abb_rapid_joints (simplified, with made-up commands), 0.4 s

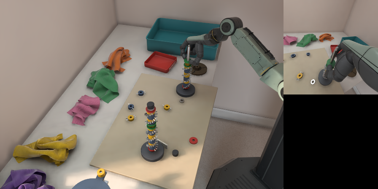R joints 87 -2 115 17 -73 12, 204 -475 197, 39 0 -92, 0 -100 0, 16, tips 23 31 129, 23 80 131, 8 54 76, -13 51 67. Torso joints 755. Camera 879 333 960, -34 -65 -68, -86 50 -5
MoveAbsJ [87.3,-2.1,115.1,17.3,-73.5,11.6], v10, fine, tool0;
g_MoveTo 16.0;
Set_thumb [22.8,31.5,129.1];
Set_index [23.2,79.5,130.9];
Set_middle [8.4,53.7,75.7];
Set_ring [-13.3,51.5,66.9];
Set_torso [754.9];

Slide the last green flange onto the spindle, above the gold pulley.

MoveAbsJ [87.3,-2.3,114.9,17.2,-73.0,11.5], v10, fine, tool0;
g_MoveTo 0.7;
Set_thumb [22.7,36.3,126.5];
Set_index [24.0,72.9,128.3];
Set_middle [8.4,53.7,75.6];
Set_ring [-13.3,51.5,67.3];
